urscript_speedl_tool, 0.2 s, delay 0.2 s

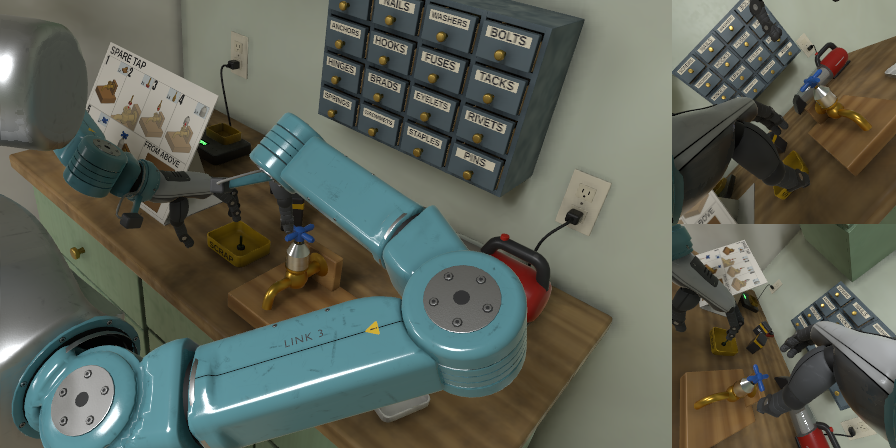R -22 437 720, 9 95 30, -4 -29 95, 78, tips 15 0 124, 24 93 125, 7 93 125. L -154 551 799, 29 93 21, -76 36 -54, 73, tips 15 -2 124, 24 -91 126, 7 -91 125. Base. Camera 713, 6 55 84, 99 -11 0

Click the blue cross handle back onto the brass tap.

halt
